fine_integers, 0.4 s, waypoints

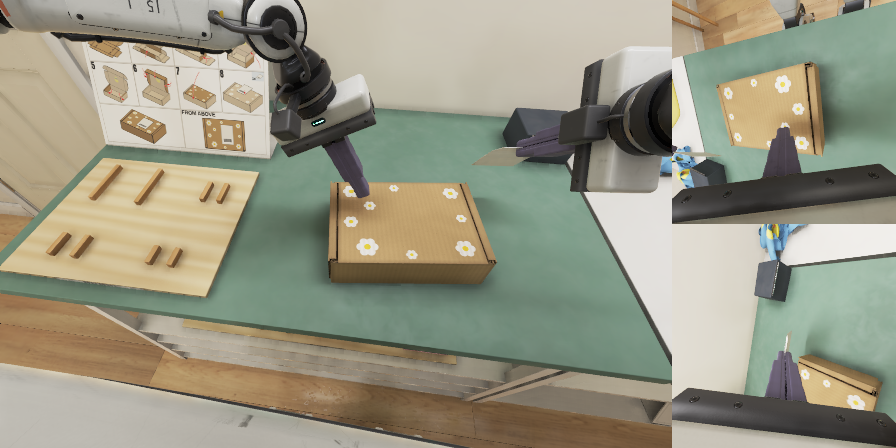R 531 -214 964, 69 7 -72, -72 -8 -69, 0. L 485 24 890, 6 -41 -91, -14 90 -42, 0. Base. Head 9 53. Camera 143 12 1233, 60 10 -79, 16 -99 0
53088,-21426,96430,-18579,16579,-6748,15,48513,2381,88979,-2280,30301,-6661,0,0,0,0,1588,9167

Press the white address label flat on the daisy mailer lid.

47107,-10102,95878,-19217,16538,-6132,0,48551,2384,88949,-2280,30296,-6662,0,-1,-1,3,1593,9167
